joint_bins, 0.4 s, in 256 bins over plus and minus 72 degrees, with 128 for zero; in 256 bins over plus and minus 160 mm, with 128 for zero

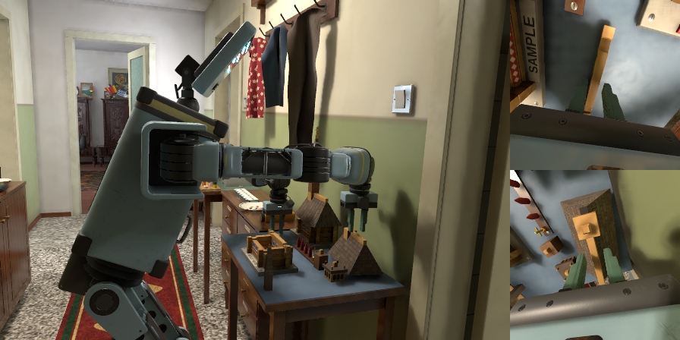R joints 111 7 -97 46 -86 83 -43, 646 -98 138, 0 0 -100, 99 -14 0, 30. L joints 96 43 -93 102 -105 79 -30, 479 213 38, 0 0 -100, -100 0 0, 25. Torso joints 438. Base. Camera -41 -1168 517, 29 94 -16, 96 -29 3

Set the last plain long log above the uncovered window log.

128 128 128 128 128 128 128 70 126 127 127 126 126 126 128 58 128 128 128 128
